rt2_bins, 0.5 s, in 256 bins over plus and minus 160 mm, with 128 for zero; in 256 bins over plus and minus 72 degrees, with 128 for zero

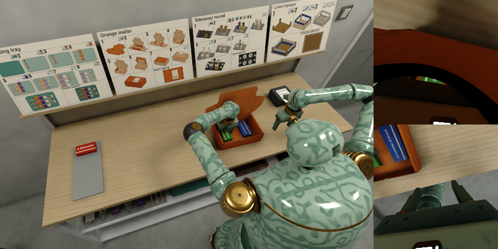R 429 -183 163, 1 0 -100, 0 -100 0, 75. L 560 60 19, -1 0 -100, -1 -100 0, 64. Base. Camera -57 461 1007, 59 -16 -79, -27 -96 -1

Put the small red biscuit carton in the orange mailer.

0 128 128 128 128 128 128 81 115 140 199 128 128 128 81 128 128 128
